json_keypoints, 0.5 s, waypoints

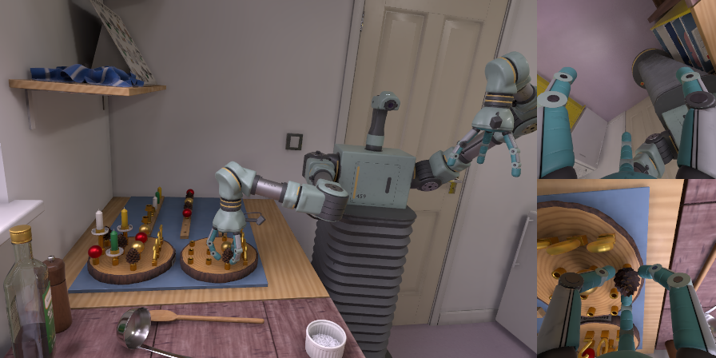R 415 -502 83, 0 0 -100, 92 -39 0, 38, tips 0 -27 147, 24 14 147, -23 13 147. L 421 166 417, 0 0 -100, 0 -100 0, 142, tips 0 82 147, 71 -41 147, -71 -41 147. Base. Camera 1285 -412 568, -96 1 -27, -1 100 8
{"right": {"points": [414.7, -501.5, 203.0, 388.0, -490.5, 82.9, 441.5, -513.1, 83.0], "thumb": [0.0, -27.0, 146.5], "index": [23.8, 13.6, 146.7], "middle": [-23.1, 13.4, 146.6]}, "left": {"points": [421.1, 166.1, 537.5, 420.9, 85.0, 417.5, 420.8, 247.1, 417.5], "thumb": [0.0, 82.0, 146.6], "index": [71.1, -41.1, 146.5], "middle": [-71.1, -41.0, 146.5]}, "base": [0.0, 0.0, 0.000]}

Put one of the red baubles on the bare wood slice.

{"right": {"points": [411.5, -504.2, 244.7, 379.3, -490.5, 124.7, 443.4, -517.6, 124.6], "thumb": [0.0, -32.6, 146.5], "index": [28.5, 16.3, 146.7], "middle": [-28.6, 16.2, 146.6]}, "left": {"points": [421.0, 165.9, 537.5, 420.8, 84.8, 417.6, 420.6, 246.9, 417.5]}}
